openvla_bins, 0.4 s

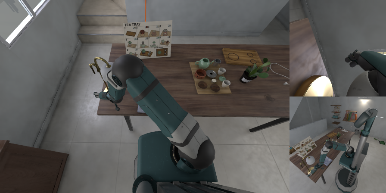R -268 -13 908, 3 -13 99, -100 -4 2, 96, tips 16 -36 106, 21 130 107, 4 130 108. Base. Head 0 60. Camera 848, 0 -50 -87

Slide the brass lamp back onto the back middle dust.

132 113 167 127 135 138 255 128 128 128 128 128 128 128 128 128 128 128 128 128 128
